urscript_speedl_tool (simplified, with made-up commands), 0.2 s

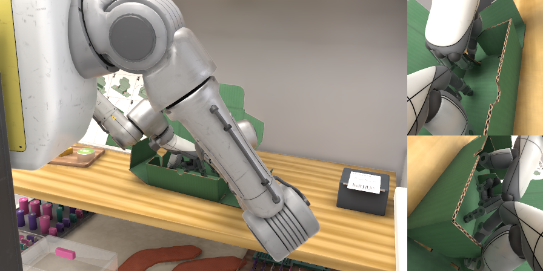R 83 505 1168, 39 78 48, -76 -2 65, 0, tips 17 40 132, 24 53 134, 3 52 133, -12 55 129. L -36 527 1173, -2 99 15, -96 2 -28, 73, tips 9 10 133, 17 -111 135, 7 -47 80, -11 -43 71. Base. Camera 540, 1 31 95, 100 -3 0

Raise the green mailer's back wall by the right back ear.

right: speedl(in_tool([-0.006, 0.005, 0.016, 0.00, 0.00, 0.00]), a=5)
right: rq_move(255)
right: set_thumb([-0.015, -0.058, 0.042])
right: set_index([0.012, 0.035, 0.027])
right: set_middle([0.001, 0.023, 0.016])
right: set_ring([0.000, 0.000, 0.000])
left: speedl(in_tool([0.000, 0.000, 0.000, 0.00, 0.00, 0.00]), a=5)
left: rq_move(112)
left: set_thumb([0.000, 0.000, 0.000])
left: set_index([-0.007, 0.001, 0.000])
left: set_middle([0.000, 0.000, 0.000])
left: set_ring([0.000, 0.000, 0.000])
set_base([0.000, 0.000, 0.00])
